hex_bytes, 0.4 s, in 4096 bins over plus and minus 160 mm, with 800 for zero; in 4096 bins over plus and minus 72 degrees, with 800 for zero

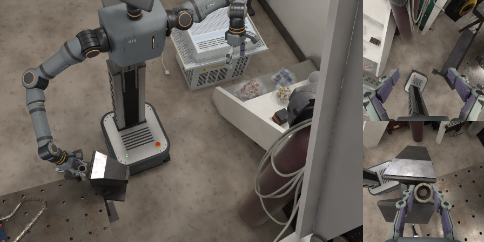R -318 1754 655, 52 85 -2, -2 -1 -100, 39. L 355 1311 1001, 15 91 -39, -60 -24 -77, 106. Camera 2009, 8 88 47, 100 -9 0

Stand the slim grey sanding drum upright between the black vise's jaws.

7C46D88AD8157F57ECB6A801801801800800800000
